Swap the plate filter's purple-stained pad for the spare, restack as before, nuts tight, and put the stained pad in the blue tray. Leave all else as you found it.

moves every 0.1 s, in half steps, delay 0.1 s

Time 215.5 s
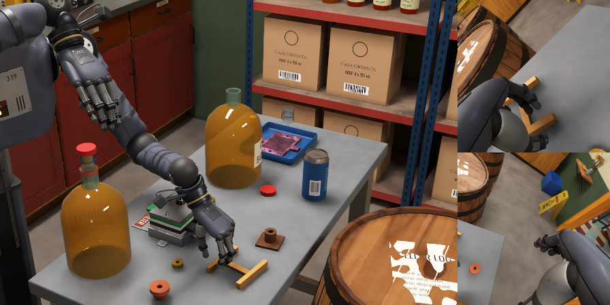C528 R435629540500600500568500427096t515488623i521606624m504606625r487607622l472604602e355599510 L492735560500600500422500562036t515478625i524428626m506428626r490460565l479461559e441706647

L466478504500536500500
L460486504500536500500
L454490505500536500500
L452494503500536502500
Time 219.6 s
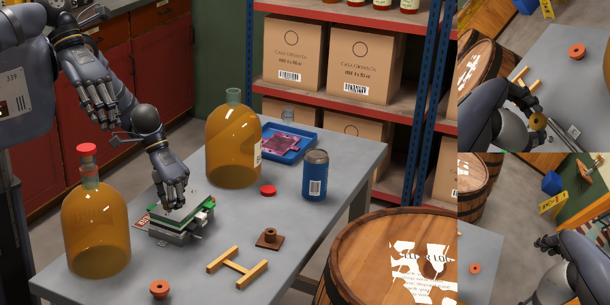C528 R435629540500600500568500427096t515488623i521606624m504606625r487607622l472604602e355599510 L463713586501600499436501577021t515472624i524436625m506436625r490459557l478459551e436704675

L495520520502474500500t501487497i499505499m500506498r499498499
L497512508t501489497i499504499m501505498
hold
hold
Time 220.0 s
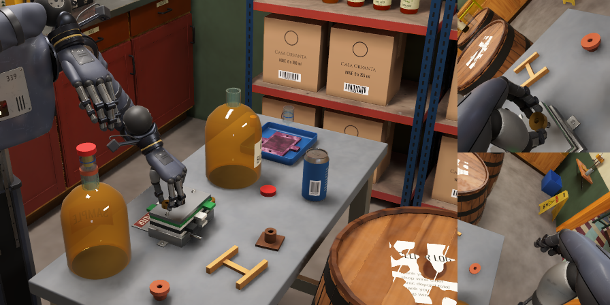C528 R435629540500600500568500427096t515488623i521606624m504606625r487607622l472604602e355599510 L461715592500600500423501564022t515472624i524435625m506436625r490457556l478458551e431706677

hold
L500508500
L500516500
L500518500
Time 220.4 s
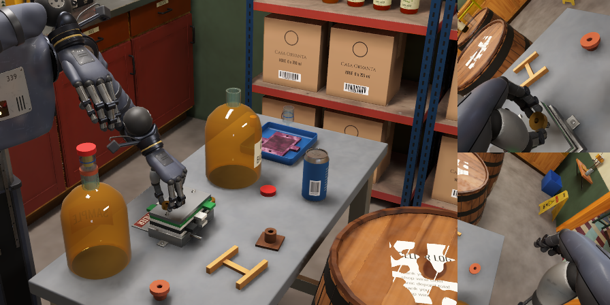C528 R435629540500600500568500427096t515488623i521606624m504606625r487607622l472604602e355599510 L462716592501600500423501564022t515472624i524435625m507436625r490457556l478458551e431706677

L500514500
L500510500
L500506500500502500500
L500502498500514500500
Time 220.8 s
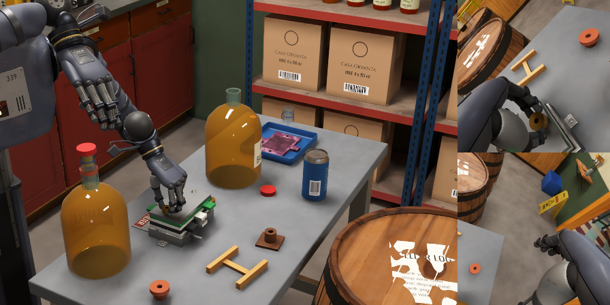C528 R435629540500600500568500427096t515488623i521606624m504606625r487607622l472604602e355599510 L462719592500600500423500564022t515472624i524435625m507436625r490457556l478458551e429706679

L500502498500534500500i499505498m499506498
L500504500500562500500t501487496i499506498
L500502500500584502500t501485496i499506498m500507498
L500502500500596502500t501484496e567430546
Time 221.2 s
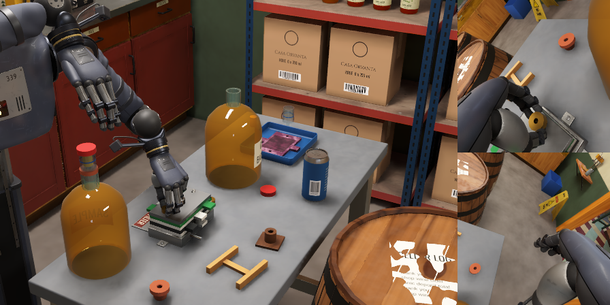C528 R435629540500600500568500427096t515488623i521606624m504606625r487607622l472604602e355599510 L461719591501600500441501581022t515472624i524436625m506436625r490457556l478458551e434701685

L500502500500598500500i499507498
L500500500500598500500e562444504
L500500500500592502500
L500500500498560502500
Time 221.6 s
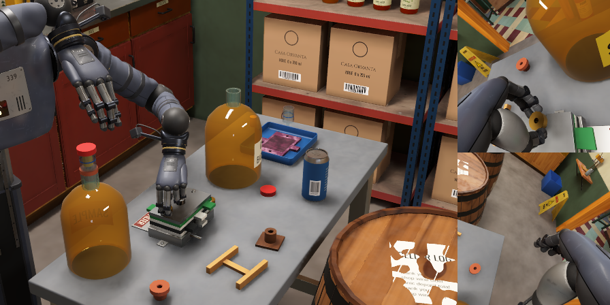C528 R435629540500600500568500427096t515488623i521606624m504606625r487607622l472604602e355599510 L462719591501600500516499599021t516472624i524435625m507436625r490457556l478458551e448687690

hold
hold
Lt499487497i499506499m499506498
Lt499490497i499505499m499505498
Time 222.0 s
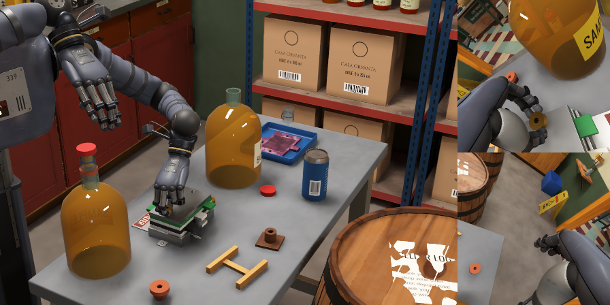C528 R435629540500600500568500427096t515488623i521606624m504606625r487607622l472604602e355599510 L462719591500600499534501594021t516472624i524435625m507436625r490457556l478458551e452685688

hold
L500502502
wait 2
L500498500t499488497i499506499m500507498
L500496500t499490498i499505499m501506498
hold
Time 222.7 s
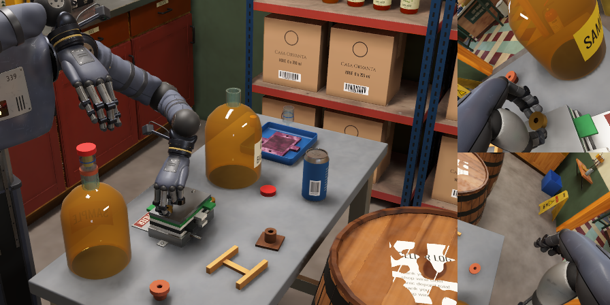C528 R435629540500600500568500427096t515488623i521606624m504606625r487607622l472604602e355599510 L462719591500600499533501594022t515472624i524435625m506436625r490457556l478458551e452685688

hold
Lt499488497i499506498
Lt499486496i499507498m499507497
Lt499489497i499505498m499506498
